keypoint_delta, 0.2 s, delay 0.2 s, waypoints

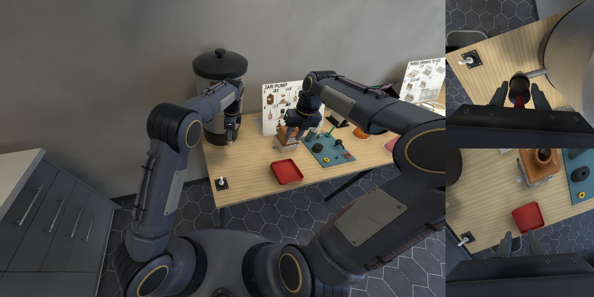R 286 437 428, 0 100 0, 100 0 -6, 32. L 35 502 514, 0 100 0, 14 0 99, 47. Base. Camera 672, 0 77 64, 100 0 0

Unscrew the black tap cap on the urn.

R501500500498500500498501500 L500500500547501467451500532 B500500500
